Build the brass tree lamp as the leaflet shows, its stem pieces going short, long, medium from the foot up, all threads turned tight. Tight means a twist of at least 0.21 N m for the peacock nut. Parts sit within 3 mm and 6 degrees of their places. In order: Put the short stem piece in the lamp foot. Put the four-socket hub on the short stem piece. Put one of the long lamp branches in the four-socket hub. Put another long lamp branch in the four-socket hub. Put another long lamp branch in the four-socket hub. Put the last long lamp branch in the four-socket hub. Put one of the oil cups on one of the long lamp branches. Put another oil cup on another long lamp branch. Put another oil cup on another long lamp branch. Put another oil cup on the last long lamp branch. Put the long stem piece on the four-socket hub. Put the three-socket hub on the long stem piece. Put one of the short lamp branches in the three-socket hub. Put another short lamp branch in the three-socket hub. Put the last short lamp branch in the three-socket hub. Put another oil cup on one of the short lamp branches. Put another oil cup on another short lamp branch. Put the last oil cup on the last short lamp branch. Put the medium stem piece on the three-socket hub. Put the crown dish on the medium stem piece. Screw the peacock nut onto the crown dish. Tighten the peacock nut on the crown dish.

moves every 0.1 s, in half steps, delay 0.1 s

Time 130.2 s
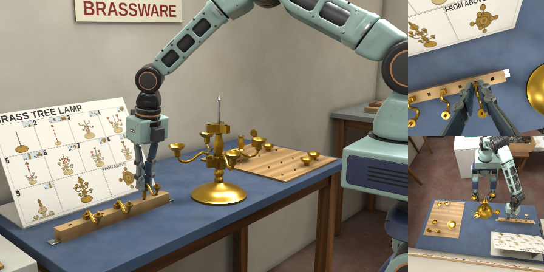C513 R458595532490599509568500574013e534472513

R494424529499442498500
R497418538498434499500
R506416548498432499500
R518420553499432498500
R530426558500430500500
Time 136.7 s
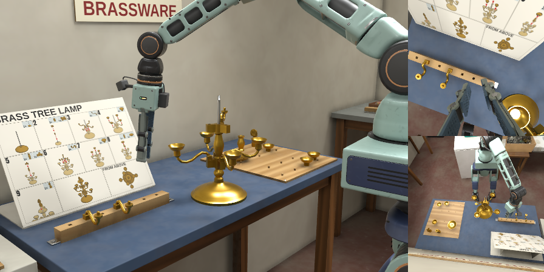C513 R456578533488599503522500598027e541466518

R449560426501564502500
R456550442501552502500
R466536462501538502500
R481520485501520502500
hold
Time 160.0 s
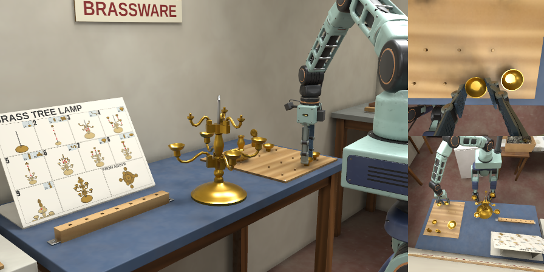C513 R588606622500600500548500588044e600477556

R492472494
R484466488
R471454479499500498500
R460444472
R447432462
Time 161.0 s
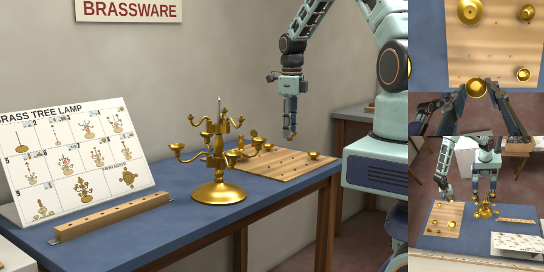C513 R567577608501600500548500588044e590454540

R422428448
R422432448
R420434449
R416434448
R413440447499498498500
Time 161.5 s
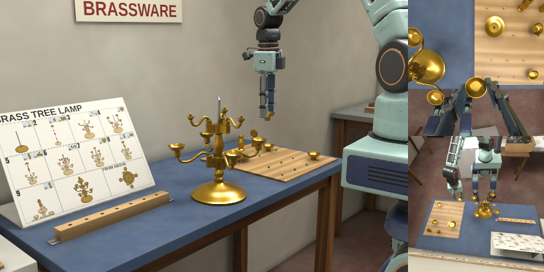C513 R544556593502600500548499588044e582443524

R411444445
R410450443
R410456443
R405466439
R406476436
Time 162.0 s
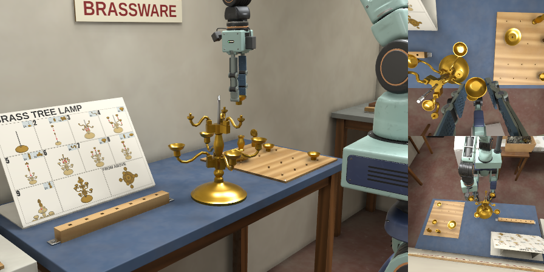C513 R521543579503600501547498588044e575441518

R405486432
R407496427500500500500
R415508425
R428514427
R447514441
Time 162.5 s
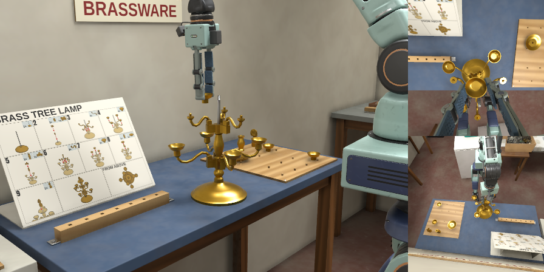C513 R496540561504600501547498588044e564444513

R467512460
R485506479
R496502493
hold
hold
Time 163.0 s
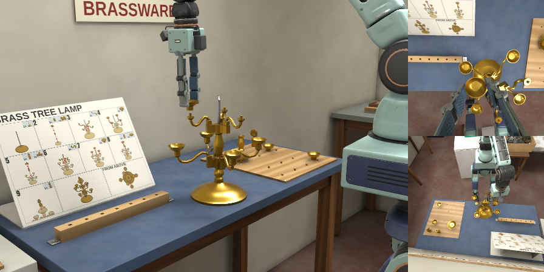C513 R488543551503600501547498588044e560445511

hold
hold
R500504500
R500508500499502498500
R500510500
R500510500
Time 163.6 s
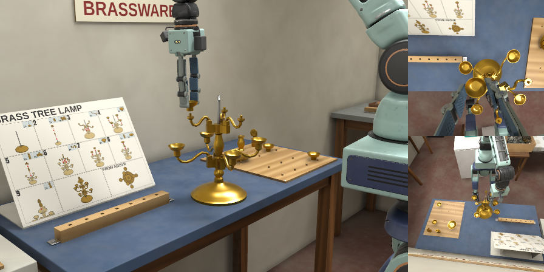C513 R488544551504600500548498588044e559445511

R502510499
R502508499
R500506500
R500506500
R500508500
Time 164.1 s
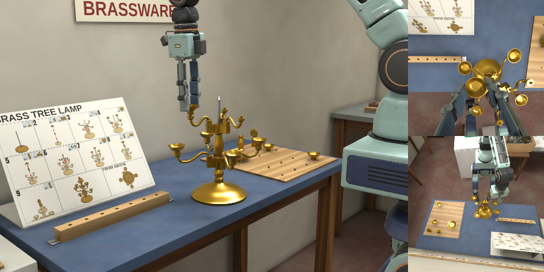C513 R488546551504600500548498588044e559446511

R500508500
R500506500
hold
hold
R500502500500500500516
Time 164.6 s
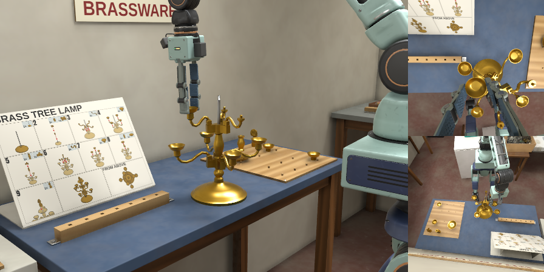C513 R488547551504600500548498588044e558446512

hold
hold
hold
R500488500
R500468500
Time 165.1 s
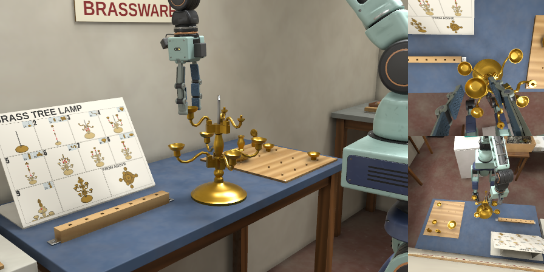C513 R488548551504600500548498588060e559446512

R504460505
R513470515
R525486528
R535490540
R549494554
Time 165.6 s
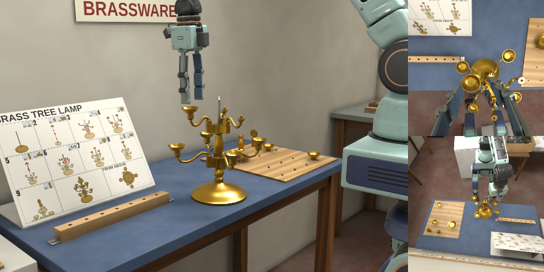C513 R492540556504600500548498588060e562444512

R567498572
R581502582
R586508585
R587516583
R587522581500500500500
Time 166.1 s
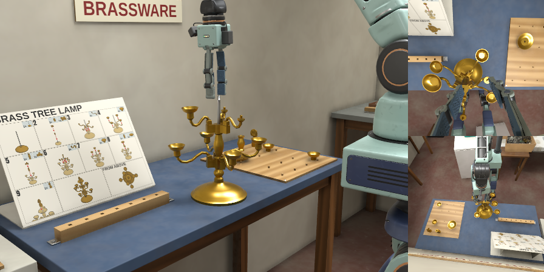C513 R509540573503600500548498588060e569443516

R586526579
R587532574501500502500
R588538572
R588542570
R586546566
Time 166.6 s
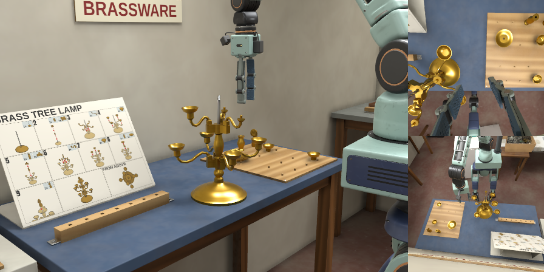C513 R533548594502600500548499588060e578445525

R586552564
R585556562
R585560560
R584562557501500502500
R583566555
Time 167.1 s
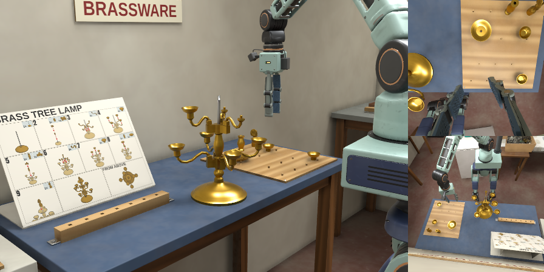C513 R557563610502600499548500588060e585453537

R581568553
R581572553
R578572552
R579574554501500502500
R575570555
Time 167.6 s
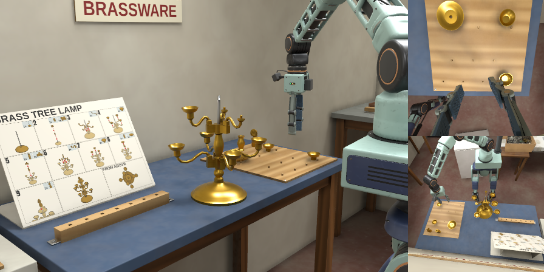C513 R579582624501600499548500588060e594467550

R573566556
R561552551
R544536541
R525518528
R509506510
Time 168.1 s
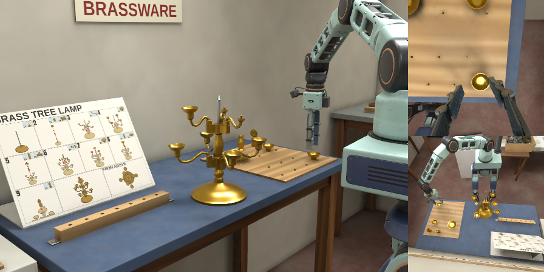C513 R597597637500600498547501588060e602486560

hold
R500500500
hold
R500510500
R499524498
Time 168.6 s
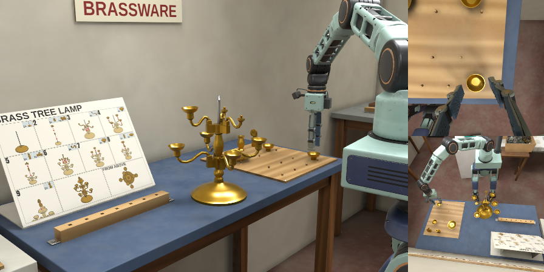C513 R598598639500600499548501588060e603487561

R500534500501500502500
R500534500
R502526499
hold
hold
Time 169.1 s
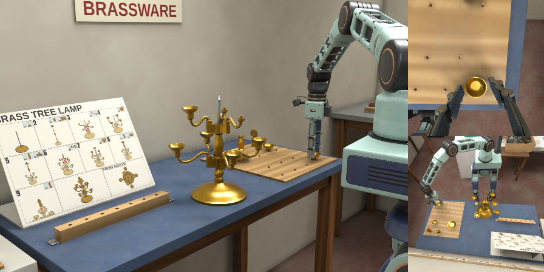C513 R598606638499600499548501588060e603492562

hold
hold
R498500501500500500474
hold
R500500500
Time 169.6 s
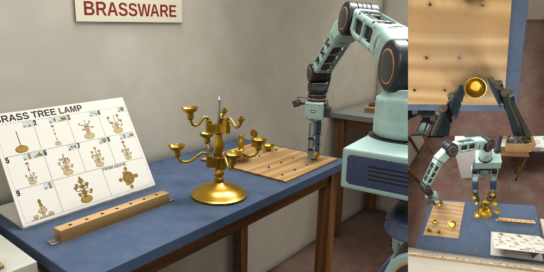C513 R598606639499600500548501588049e603492562

hold
hold
hold
R500496500
R500486500
R493474496
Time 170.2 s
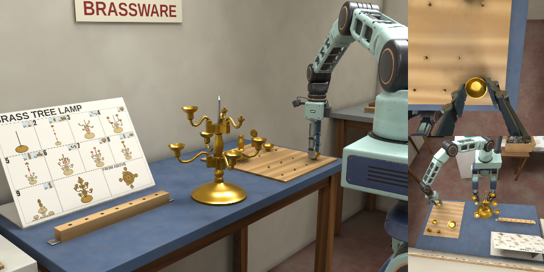C513 R598605639499600499548501588045e603491562

R481464485
R464456471
R448446459e481434472
R435438450e478430467
R427434444
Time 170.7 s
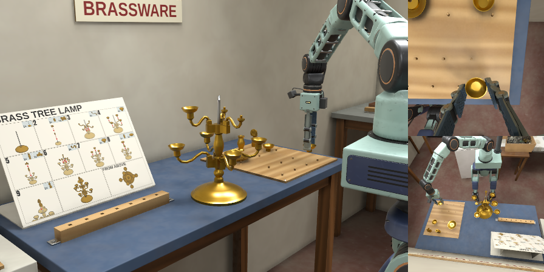C513 R589594632499600500548500588045e599475556

R425432443
R424432441496500499500
R422434442
R421434444
R421434444
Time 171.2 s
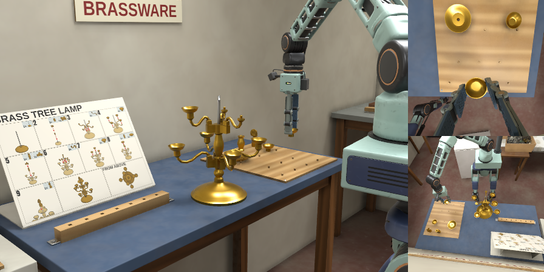C513 R570577618500600499548501588045e591461546

R420434442
R420438442496500501500
R420438442
R420440442
R418444441
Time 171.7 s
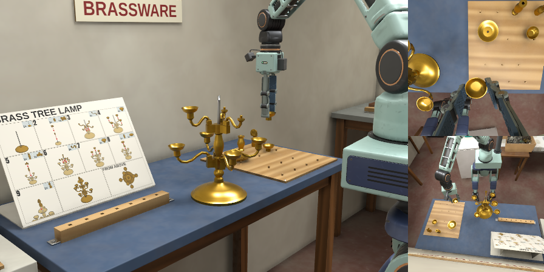C513 R546558602500600498548502588045e582448531

R414446436
R416454435498498501500
R415460433
R419468437497500503500
R431478443
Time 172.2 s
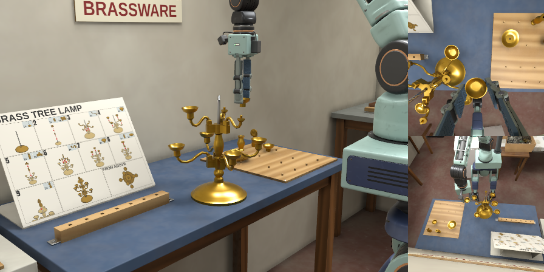C513 R525546586500600497547502588045e577444523

R451490456498500501500
R471496473
R488498489
hold
R501500502
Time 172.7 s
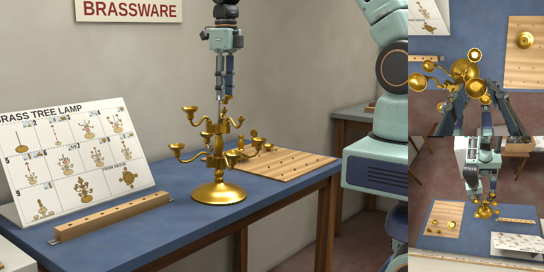C513 R513543577499600496547504588045e573443519

hold
R500502500
R501506502
R499510502
R499510502
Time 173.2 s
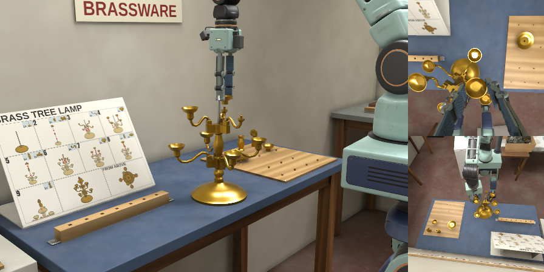C513 R513544577499600496547504588045e572444520

R498508501
R500508500
R500508500
R500508500
R500508500
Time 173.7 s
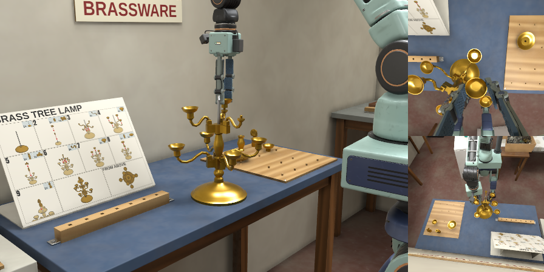C513 R513546577499600496547504588045e572444520

R500508500
R500506500
hold
hold
R499502498500500500515
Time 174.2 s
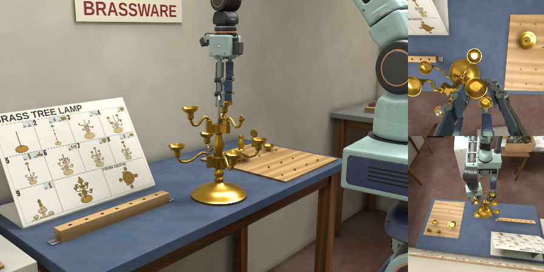C513 R513548577499600496547504588045e572445521

hold
hold
hold
R501496502
R501478502
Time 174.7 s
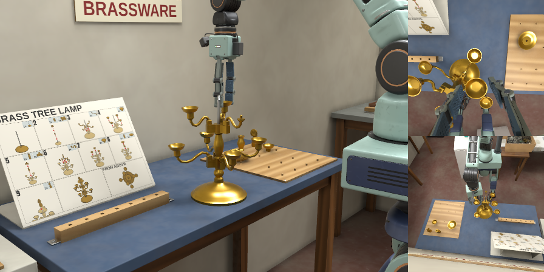C513 R513548577499600496547504588060e572445521

R501460502500502500500
R506466507500508500500
R511482516500516500500
R514490525500524500500
R515492531500528500500
